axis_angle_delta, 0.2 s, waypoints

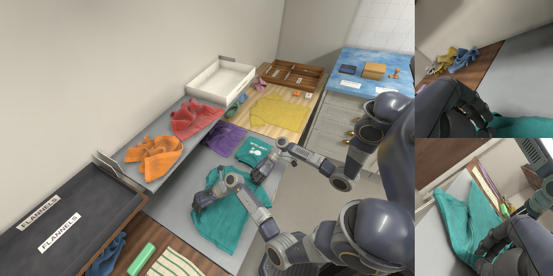R 415 -103 28, 33 36 -87, -3 93 37, 0, tips 15 47 121, 22 59 125, 4 58 124, -13 55 122, -27 56 109. L 590 172 57, 19 18 -97, -68 -68 -26, 6, tips 15 -36 124, 21 -57 125, 4 -57 125, -13 -57 122, -27 -59 109. Base. Camera 250 497 978, 43 -56 -71, -84 -54 -8

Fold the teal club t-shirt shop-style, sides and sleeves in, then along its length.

right position: 0.0 0.0 0.0; gripper: 0.0; thumb: 0.1 0.9 -0.4; index: -0.2 -1.0 -0.3; middle: -0.1 -0.2 -0.1; ring: 0.0 0.1 0.0; little: 0.0 0.0 0.0
left position: 0.0 0.0 -1.5; rotation: -0.19 0.13 -0.97 0.2; gripper: 0.1; thumb: 0.0 -0.4 -0.1; index: 0.0 0.3 0.0; middle: 0.0 0.1 -0.1; ring: 0.0 0.0 0.0; little: 0.0 0.0 0.0
base: 0.0 0.0 0.0
